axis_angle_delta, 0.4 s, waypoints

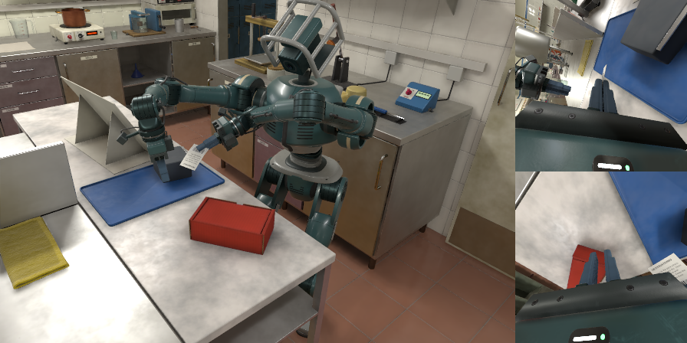R 560 -191 164, -6 16 -99, -70 -71 -7, 14. L 348 -216 155, 74 -53 -41, -45 6 -89, 0. Base. Camera 1304 500 751, -77 -40 -50, -48 88 3

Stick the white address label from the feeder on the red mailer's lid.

right position: -1.9 9.6 -2.7; rotation: 0.41 0.78 -0.47 4.7
left position: 7.2 12.7 -0.7; rotation: -0.02 -0.28 0.96 16.6; gripper: 0.0
base: 0.0 0.0 0.0
